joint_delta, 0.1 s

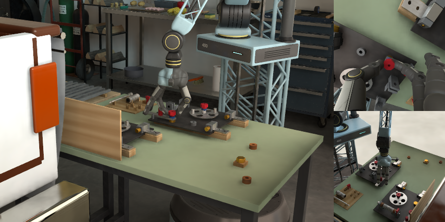R joints -50 44 -39 132 69 28 0, 505 131 73, 0 0 -100, 69 -72 0, 24, tips 0 -25 176, 30 100 175, 0 22 178, -30 95 177. Torso joints 573. Base. Camera 1646 1548 674, -59 -75 -32, -79 61 2

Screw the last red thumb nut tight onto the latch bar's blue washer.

R498500498500501502517485t500512496i500500500m500484494r500500500 B500500500
